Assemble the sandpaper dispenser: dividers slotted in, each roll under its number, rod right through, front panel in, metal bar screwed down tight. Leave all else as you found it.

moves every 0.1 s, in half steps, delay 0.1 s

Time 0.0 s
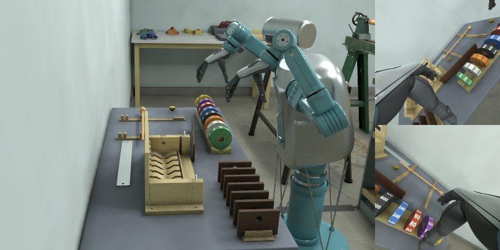C520 R529604683500600500400500508096t515488623i521606624m504606625e558562754 L551595585499600499600500492096t515512623i521394624m504394625e612602556

hold
R500496500 L500498500
R502488499e502492499 L502490499e496494499
R502478499e506482498 L502478499e496484499
R504468499e510472499 L504466501501500502500e499472498
R502460501501500502500e512464499 L504460501e502462499
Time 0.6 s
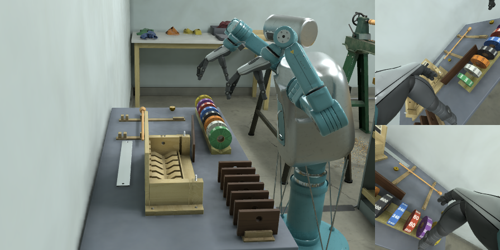C520 R529599682500600500400500508096t515488623i521606624m504606625e560559753 L551590585499600500600501492096t515512623i521394624m504394625e611599556

R500452500e516458499 L502452499e500454500
R502444499e518456497 L500446500e494448500
R500454500e514462498 L500454500e500454500
R500460500e512464499 L500460500e506456500
R500460500e512462499 L500460500e508458500
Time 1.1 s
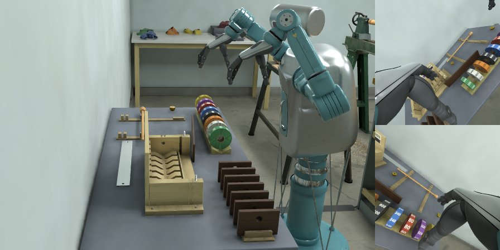C520 R530586682499600501400499508096t515488623i521606624m504606625e564548753 L552578585499600500600501492096t515512623i521394624m504394625e611586556

R500458500e514460498 L500458500e506454500
R500462500e512462499 L500460500e508456500
R500462500e512462499 L500464500e508458500
R500462500e512464499 L500462500e508458500
R500464500e510464499 L500462500e508458500
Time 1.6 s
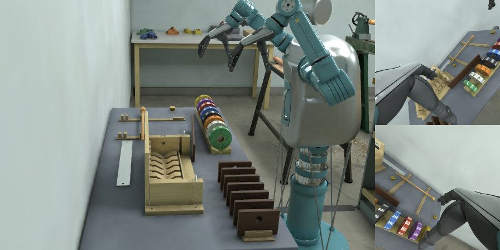C520 R530575682499600500400499508096t515488623i521606624m504606625e567538752 L552567585499600500600501492096t515512623i521394624m504394625e613575556

R500460500e512462499 L498460501e506456500
R500462500e510464499 L498462501e508458500
R500462500e510464499 L500462500e508456500
R498462501e510462499 L500462500e508456500
R498460501e510462497 L500460500e508454500
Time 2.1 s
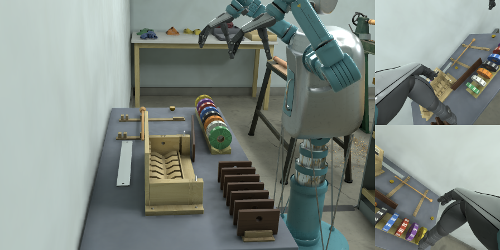C520 R530565682499600500400499508096t515488623i521606624m504606625e570528752 L552557585499600500600501492096t515512623i521394624m504394625e615563556

R500460500e510462497 L500460500e508454500
R500460500e510460497 L498460501e508454500
R500460500e510460497 L498460501e508452500
R498458501e510458497 L498456501e508450500
R498456501e510456497 L500454500e508448500
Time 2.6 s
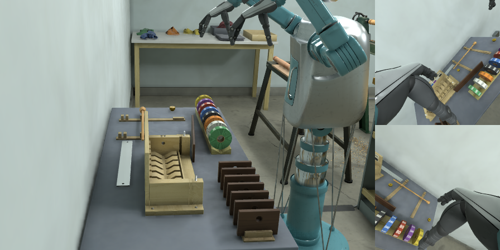C520 R529554683499600500400499508096t515488623i521606624m504606625e573517751 L551546585499600500600501492096t515512623i521394624m504394625e617550556

R498456501499500498500e510458497 L500456500e508448500
R498462499e508460498 L498462501e510450499
R498470499e506464498 L498470499e512456499
R500480500e504474499 L498480499e506470500
R500492500 L498490501500500500500e501484502
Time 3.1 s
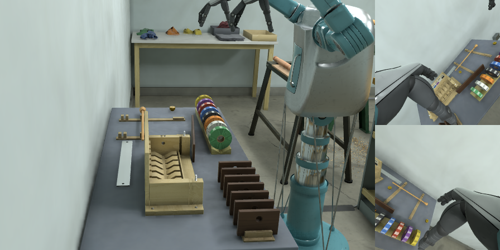C520 R529545682500600500400500508096t515488623i521606624m504606625e574507751 L551536585499600500600501492096t515512623i521394624m504394625e620538556

Le498496501
hold
hold
hold
hold
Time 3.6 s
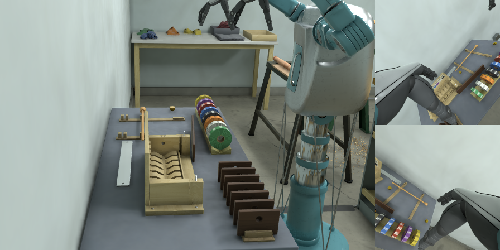C520 R529545682500600500400500508096t515488623i521606624m504606625e574507750 L551536585499600500600501492096t515512623i521394624m504394625e619538556

L500500500
B502505501
B504512502
B506520504
B509528505
B511535507
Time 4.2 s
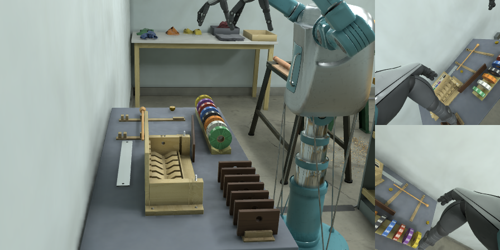C520 R527545675500600500400500507096t515488623i521606624m504606625e570507742 L549536578499600499600501493096t515512623i521394624m504394625e618538548

B513541508
B515546509
B517552510
B518557511
B519560511
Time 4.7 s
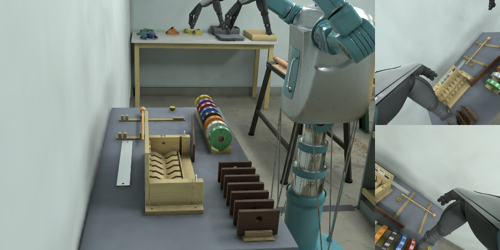C520 R517545646500600500400500504096t515488623i521606624m504606625e558507712 L543536550499600499600501496096t515512623i521394624m504394625e612538520

B520562512
B521564512
B521565512
B520565513
B520564513
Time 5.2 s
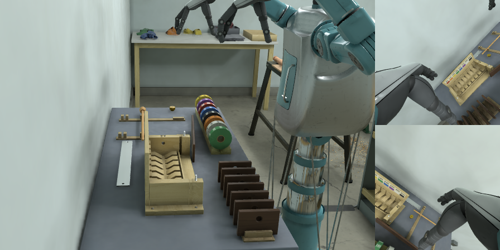C520 R505545605500600500400500499096t515488623i521606624m504606625e543507673 L536536510499600500600501501096t515512623i521394624m504394625e606538483

B520562512
B519559511
B517555510
B516550510
B514544509
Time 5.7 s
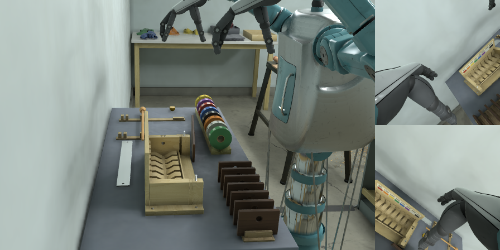C520 R496545566500600500400500494096t515488623i521606624m504606625e532507637 L531536473499600500600501505096t515512623i521394624m504394625e603538450

B512539507
B511532506
B509525505
B506517504
B503510502
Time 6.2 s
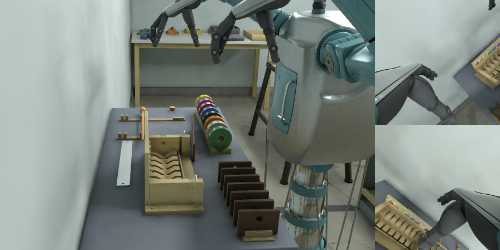C520 R492545544500600500400500492096t515488623i521606624m504606625e526507618 L529536452499600500600501508096t515512623i521394624m504394625e602538433

hold
hold
hold
hold
hold
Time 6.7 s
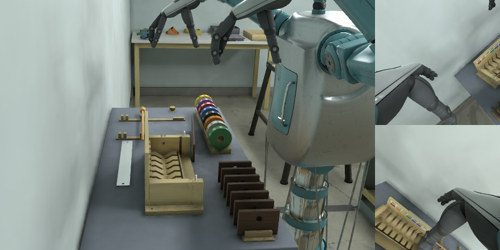C520 R492545543500600500400500492096t515488623i521606624m504606625e526507617 L529536451499600499600501508096t515512623i521394624m504394625e602538433

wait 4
Li501500500
Li502500500m501500500
Lm502500500
Li502500500
hold
hold
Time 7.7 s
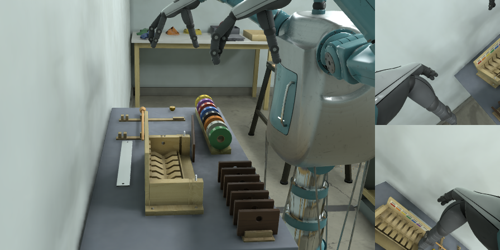C520 R492545543500600500400500492096t515488623i522605624m505606625e526507617 L529536450499600500600501508096t515512623i524395624m506394625e602538433

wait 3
Ri501500500m501500500
Ri502500500
Rm502500500
hold
hold
Ri501500500
hold
hold
R502502499499500498500
R505506496496500495500
R512512492493498490500
R521518488487498483500
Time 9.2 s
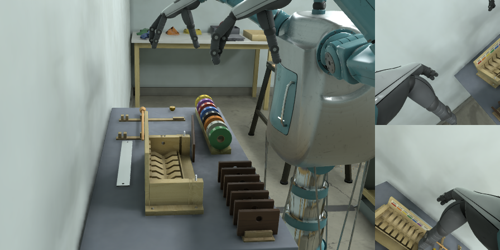C520 R493546542503600499400503492096t515488623i524605624m506606625e525508618 L529536450499600500600501508096t515512623i524395624m506394625e602538433

R529522485483498476500e489516513
R539524483479498469500e487522520
R548524478474498462500e485528519
R557522475470498454500e481536522
R564514475466500447500e481540528
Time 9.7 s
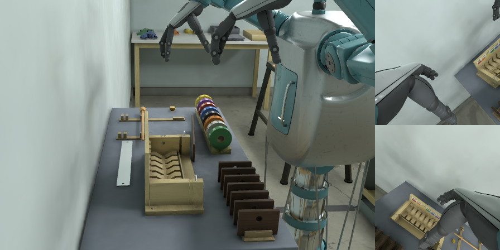C520 R504552537530593481405528487096t515488623i524605624m506606625e521515622 L529536450499600500600501508096t515512623i524395624m506394625e602538433

R571502478462502440500e480548531
R574488481460504434500e481554535
R574472483458506427500e482564538
R570456490458508420500e485568542
R560438499458510412500e489568541
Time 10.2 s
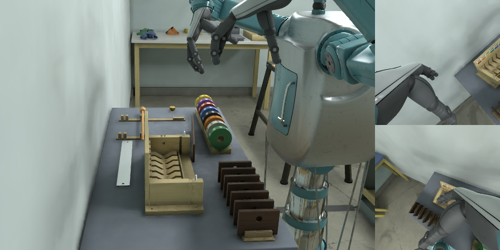C520 R525547530573549452434570472096t515488623i524605624m506606625e517529631 L529536450499600500600501508096t515512623i524395624m506394625e602538433

R545420512460512405500e494572543
R526408526461514401500e499580546
R503402539464514396500e504584551
R478400554467514391500e511586553
R451406570469512386500e520586555
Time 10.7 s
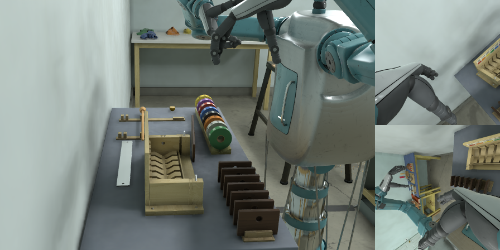C520 R532521536569461440503585448096t515488623i524605624m506606625e517550644 L529536450499600500600501508096t515512623i524395624m506394625e602538433

R430418582473510383500e529584556
R410438592476506380500e535582557
R398464600478502379500e544578558
R389490605478500381500e552576558
R391516606479498383500e558566558
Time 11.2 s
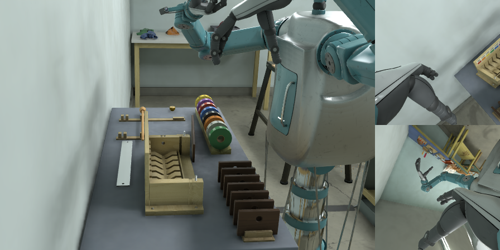C520 R507502559489413451567530431096t515488623i524605624m506606625e527570660 L529536450499600500600501508096t515512623i524395624m506394625e602538433

R395542605480498387500e563558559
R402568601485500390500e569550559
R409594597490506393500e575544558
R417620595499512396500
R431644593511518401500
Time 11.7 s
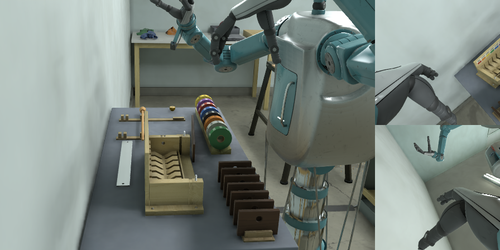C520 R478521587416461462554452431096t515488623i524605624m506606625e545581677 L529536450499600500600501508096t515512623i524395624m506394625e602538433

R451656591520520409500e575518545
R475658586526516418500e569512536
R497652584530512425500e561506530
R519642580532508429500e553502526
R539630576531502433500e549498526
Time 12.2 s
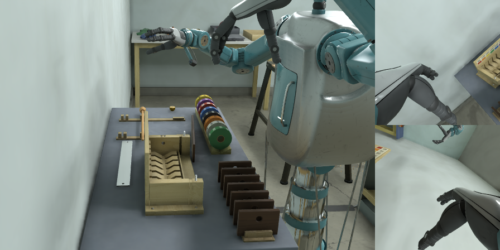C520 R470564610411538476501448415096t515488623i524605624m506606625e563583687 L529536450499600500600501508096t515512623i524395624m506394625e602538433

R556616573530498437500e546492522
R569600568529492442500e542488521
R580584562526488445500e537484521
R585568557522486448500e533484520
R588552552520484453500e528482517
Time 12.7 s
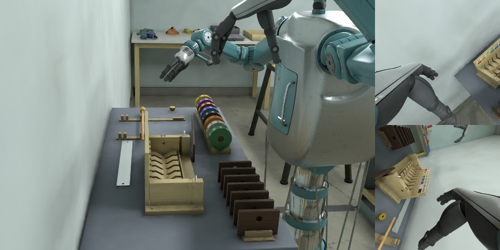C520 R489593629445583488486476404096t515488623i524605624m506606625e575581693 L529536450499600500600501508096t515512623i524395624m506394625e602538433

R586538546519482457500e523482514
R583528543516482460500e520482513
R578518538513482465500e518482512
R570512534512482469500e513482511
R561506530511484472500e511482509
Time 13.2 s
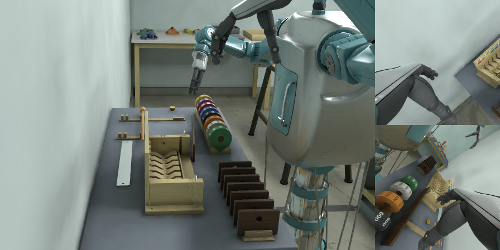C520 R512602641479598495497494400096t515488623i524605624m506606625e581576696 L529536450499600500600501508096t515512623i524395624m506394625e602538433

R553502526508486477500e509482508
R544498523505488482500e508488506
R537498519504488484500e503492503
R527498513505492488500
R517498508504494493500
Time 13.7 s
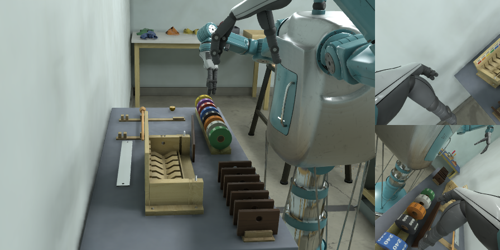C520 R525602647497600499509499400096t515488623i524605624m506606625e583574697 L529536450499600500600501508096t515512623i524395624m506394625e602538433

hold
R502500501499500498500
R500500500
hold
hold
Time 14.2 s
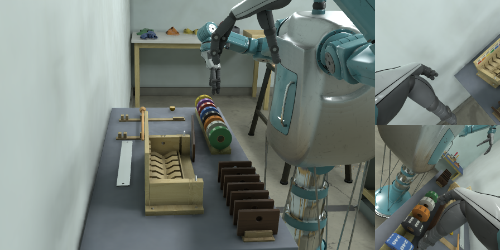C520 R527602648500600500510500401096t515488623i524605624m506606625e583573698 L529536450499600500600501508096t515512623i524395624m506394625e602538433

R500510500t500502501i500495501m500498500 L503512503500506500500t500498501i500505501m500502500
R500522500t500507501i500489501m500492500 L504528507498514501500t500493501i500511501m500508500
R500524500t500512501i500486501m500488500 L507544510499524502500t500488501i500514501m500512500
R500520500t500513501i500488500m500488500 L510556514499532502500t500487501i500512500m500512500
R500512500t500510501i500489500m500488500 L511566516499536502500t500490501i500511500m500512500
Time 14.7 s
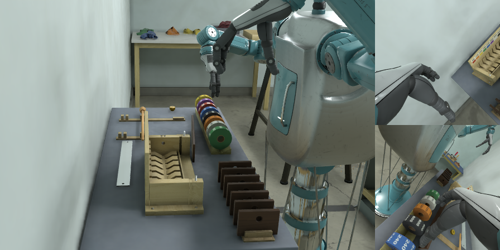C520 R527606648500600500510500401080t515498625i524591626m506595625e584575697 L531545452498600499600502492080t515502625i524409626m506405625e604546432

Rt500505499i500489500m500488500 L511568518497536503500t500495499i500511500m500512500
Rt500503498i500489500m500488500 L511570518496538501500t500497498i500511500m500512500
Rt500507499i500490500m500488500 L511568518498538501500t500493499i500511500m500512500
Rt500510500i500495500m500494500 L511570518498538501500t500490500i500512500m500512500
Rt500511500i500496500m500495500 L511570516497538503500t500489500i500511500m500512500e525546514
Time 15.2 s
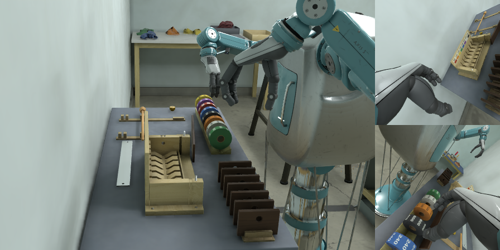C520 R527607648500600500510500401053t515509624i524576626m506578625e584575697 L533563457495600497591503458051t515491624i524426626m506423625e609562435

Rt500501500m500499500 L513568515497536503500t500489500i500506500m500510500
Rt500509499i499493499m500493499 L513568517499536502500t500490500i500504500m500505500
Rt500501500i500499500m500498500 L511570518499538502500t500489500m500503500
Rt500505500i500501500 L511570518498538501500t500497499i500504499m500503499
Rt500509499i500498499m500496499 L511568516496538501500t501485496i499509497m500510497
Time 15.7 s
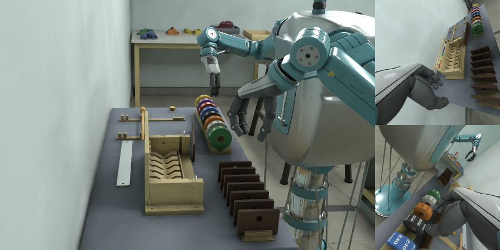C520 R527607648500600500510500401042t515517624i524573625m506574625e584575697 L536582461492600497571503430028t515476624i524434626m506433625e615572439

Rt500503500i500502500m500501500 L511568516497538503500t500497500i500499500m501501500
Rm500501500 L513568517497536503500t500492499i499502500m500502500
L513568517499536502500t499505502i500495502m500495502
Rt500498500 L511568516497538503500t499502501m500497501e508510506
L511570516496538501500i501497500
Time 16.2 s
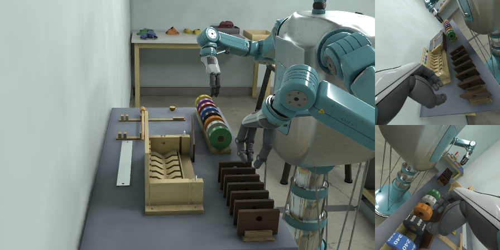C520 R527607648500600500510500401039t515520624i524574625m506574625e584575697 L539600466488599497543502410022t515472624i523435626m506435625e618578442

L511570516496538501500t500501500
L511570516499536502500
L510576514499532502500
L510580512497526503500
L506566507498516501500
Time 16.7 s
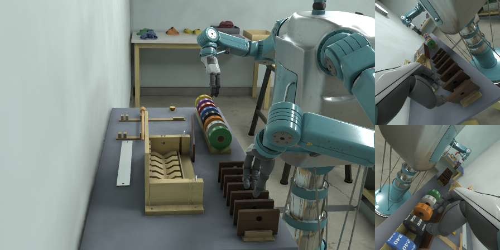C520 R527607648500600500510500401040t515519624i524574625m506574625e584575697 L542620470486599499514501401024t515473624i524434625m506434625e618581444

L503546503
L501524502500502500500
L500508500
hold
hold
L495510497500502500500
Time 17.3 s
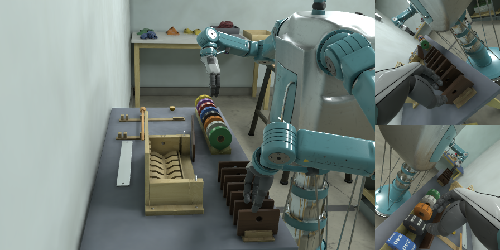C520 R527607648500600500510500401040t515519624i524574625m506574625e584575697 L542626470486599499510500401024t515473624i524434625m506434625e618583444

L491522496500504500500
L493528498
L498526501
L501516502
hold
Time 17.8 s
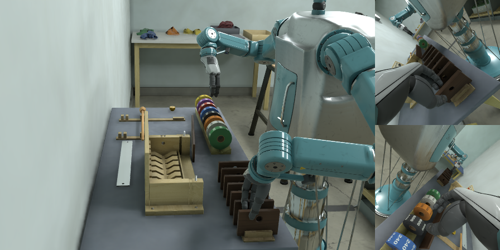C520 R527607648500600500510500401040t515519624i524574625m506574625e584575697 L541632470486599499509500400024t515473624i524434625m506434625e616584445

hold
hold
Lt500495500i500504500m500505500
hold
Li500504500m500506500
Lt500496500i500504500m500506500
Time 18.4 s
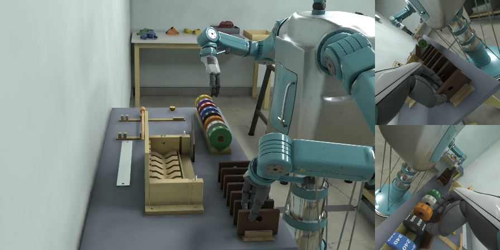C520 R527607648500600500510500401040t515519624i524574625m506574625e584575697 L541632470486599499509500400017t515469624i524437625m506438626e616584445

Lt500496500i500504500m500506500
Li500504500m500506499
Lt500501500i500505500m500501499
Li500505500
Li500505500
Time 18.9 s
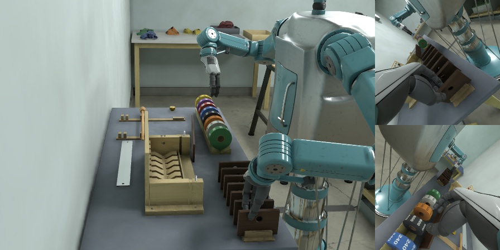C520 R527607648500600500510500401040t515519624i524574625m506574625e584575697 L541632470486599499509500400010t515468625i524443625m506443625e616584445

Lt500495499i499501500m500502500
Lt501488497i499502499m500505499
Lt502482494i498505497m499507497
Li498507497m499507497
Li498508497m499508496
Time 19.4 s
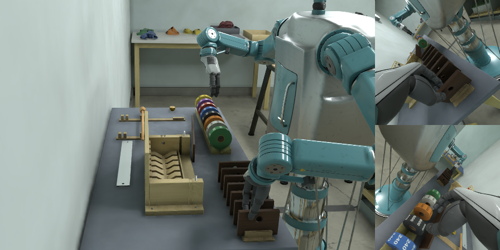C520 R527607648500600500510500401040t515519624i524574625m506574625e584575697 L541632470486599499509500400007t515465624i524443625m506444625e616584445

Lt501485495
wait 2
L500480500
L500460500
L500438500
L498422501
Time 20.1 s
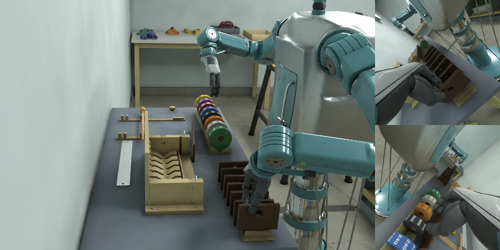C520 R527607648500600500510500401040t515519624i524574625m506574625e584575697 L541625470486599499509500400007t515465624i523443625m506444625e616582443

L495414504
L486418510
L461444532e452450470
L436474554e426436467
L431492557e423448476
